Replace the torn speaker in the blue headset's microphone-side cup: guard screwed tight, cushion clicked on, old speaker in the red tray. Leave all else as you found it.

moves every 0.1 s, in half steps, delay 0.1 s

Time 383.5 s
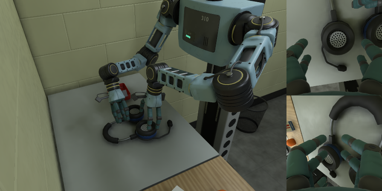C535 R474654437523583449464556575028t518478631i519522631m481522631r481478631e504623527 L507648426478598499473495596100t519559631i519442631m481442631r481558631e565579368

R481452541524498510500 L533462478500500521500
R490472524514498506500 L519480488
hold
hold
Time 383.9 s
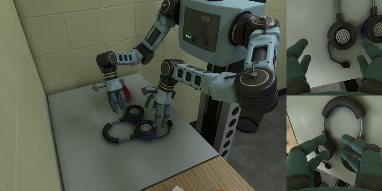C535 R471648442520589459461546580028t518478631i519522631m481522631r481478631e500620527 L511643423469595499474492596100t519559631i519442631m481442631r481558631e573577363

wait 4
R502500499
L503500503
hold
hold
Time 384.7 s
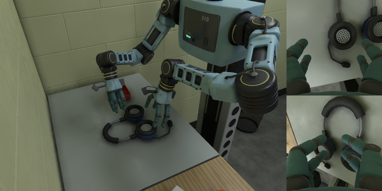C535 R471648442520589459461546580028t518478631i519522631m481522631r481478631e500620527 L511643423469595499474493596100t519559631i519442631m481442631r481558631e573577363

hold
hold
hold
hold
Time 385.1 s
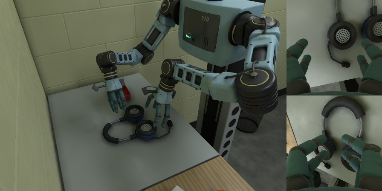C535 R471648442520589459461546580028t518478631i519522631m481522631r481478631e500620527 L511643423469595499474493596100t519559631i519442631m481442631r481558631e573577363

hold
hold
hold
hold
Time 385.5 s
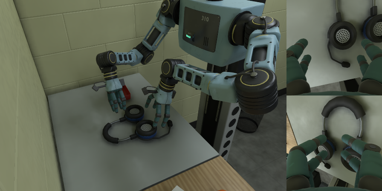C535 R471648442520589459461546580028t518478631i519522631m481522631r481478631e500620527 L511643423469595499474493596100t519559631i519442631m481442631r481558631e573577363

done
